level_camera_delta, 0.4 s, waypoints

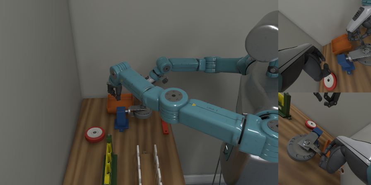R 20 762 1116, -2 99 -10, -100 -2 -1, 2, tips 18 34 106, 18 57 108, 7 45 63. L -111 662 981, 0 100 0, 50 0 -87, 4, tips 18 -34 106, 18 -61 108, 6 -44 74. Base. Camera 1745, 0 54 84, 100 0 0

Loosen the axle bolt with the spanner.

R497499500500494500498t501506497i501495497m500500500 L500500500500500500501t500500500i500500500m500500501 B500500500
